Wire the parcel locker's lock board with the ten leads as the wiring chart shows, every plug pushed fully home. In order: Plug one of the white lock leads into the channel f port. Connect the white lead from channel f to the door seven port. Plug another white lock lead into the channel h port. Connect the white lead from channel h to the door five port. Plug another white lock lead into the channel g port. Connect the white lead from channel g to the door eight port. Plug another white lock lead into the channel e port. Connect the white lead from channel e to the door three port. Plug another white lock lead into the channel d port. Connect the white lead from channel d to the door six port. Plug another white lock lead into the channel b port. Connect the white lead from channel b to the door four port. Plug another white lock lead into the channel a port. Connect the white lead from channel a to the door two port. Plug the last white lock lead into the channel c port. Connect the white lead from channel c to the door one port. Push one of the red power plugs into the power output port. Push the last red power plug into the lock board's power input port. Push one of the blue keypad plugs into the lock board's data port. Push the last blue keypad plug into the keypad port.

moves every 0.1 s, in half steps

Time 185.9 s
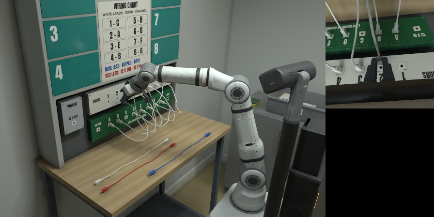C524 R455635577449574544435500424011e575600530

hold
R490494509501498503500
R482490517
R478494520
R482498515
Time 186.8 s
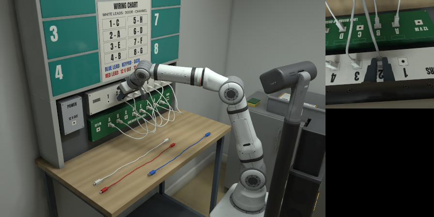C524 R450634581448574543436500423011e569602532

R484502516
hold
hold
R493502508
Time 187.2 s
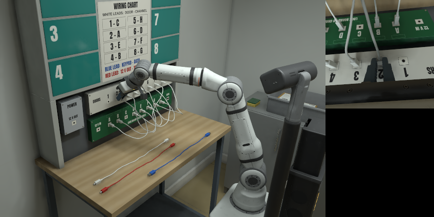C524 R450634581449575542436500423011e568603533

R497500503505500504517
hold
hold
R497500503
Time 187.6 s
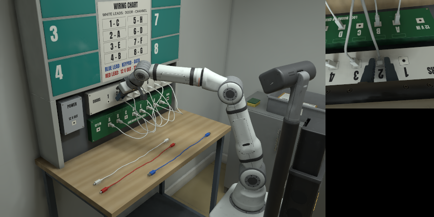C524 R449634581448573544436500423024e569602532

hold
hold
R503496497
R512480489500502500500
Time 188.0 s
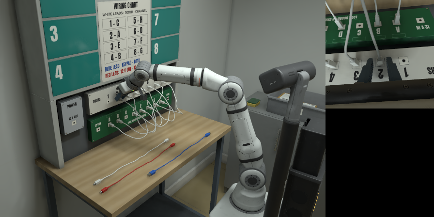C524 R450634581448573544436500423028e569602532

R527460482500504500500
R555450470499514502500
R580458464499526502500
R601480463502534501500
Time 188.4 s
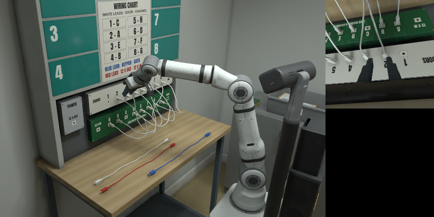C524 R462625575452572550427499431028e577600529

R610508470502538501500
R613532479502540501500
R613546485500542500500
R607556490500542500500
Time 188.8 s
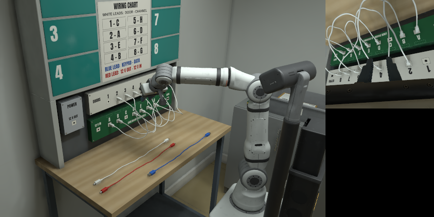C524 R485632571467571562411500454028e593597525

R602562492502542501500
R597568493502542501500
R590574495502540501500
R584584497503540499500
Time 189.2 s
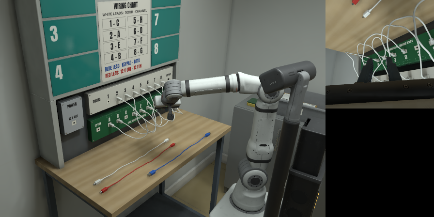C524 R502644570483570569403499477028e603596523

R575590498503542499500
R564596498503542499500
R552598501501540498500
R532600505501540498500
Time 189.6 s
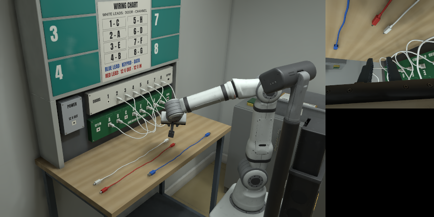C524 R516665570506568573400500509028e601596524

R509594511500540500500
R479580525500540500500
R457562534500538500500
R450540536500530500500
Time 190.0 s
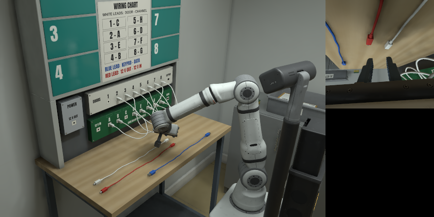C524 R511680575526568569407500536028e581599526

R459522528500520500500
R478508516
R492502506500502500500
hold
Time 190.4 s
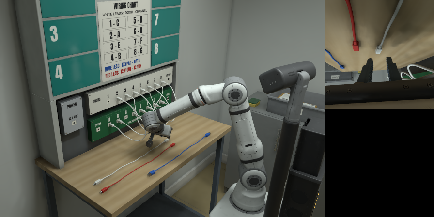C524 R507682578530568567409500541028e571601528

hold
hold
hold
R503516503500502500500
R506534508500504500500
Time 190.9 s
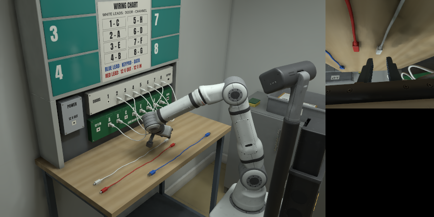C524 R507683578530568567409500542028e571601528

R507540511
R504532506
R502518501
hold
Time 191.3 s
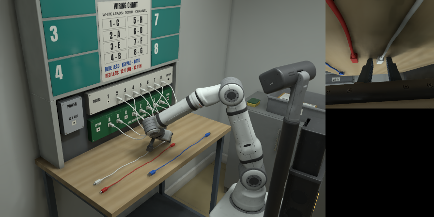C524 R508689580531568566410500543028e568602529

hold
R500500500500500500472
R500500500
hold
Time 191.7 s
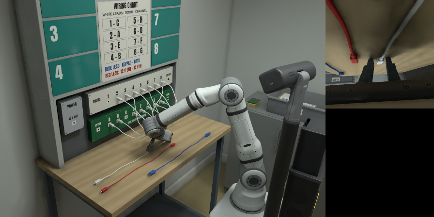C524 R508689580531568566410500543020e568602529

hold
hold
hold
hold
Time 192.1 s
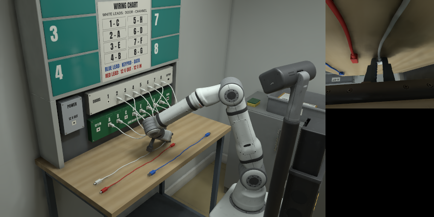C524 R508689580531568566410500543011e568602529

hold
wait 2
R503482499500498500500
R508468496500492500500
R520472490500482500500
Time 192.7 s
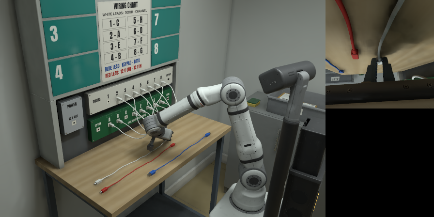C524 R508686580530568567409500541011e571601528

R531488483500472500500
R537492479500466500500
R537488477500462500500
R530478474500460500500
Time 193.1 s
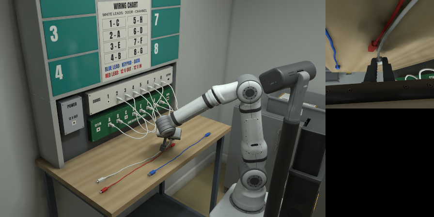C524 R515684576514568572402500520011e586598525

R520470471498460499500
R508464463498462499500
R498462457500462500500
R484462448500460500500
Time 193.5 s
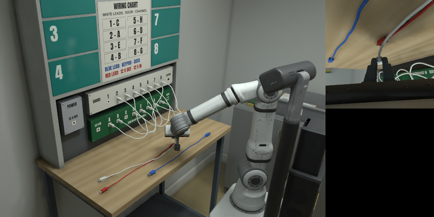C524 R518677569494568573400500492011e604596523

R475466443500460500500
R465468442500460500500
R458468443500462500500
R448466455500460500500
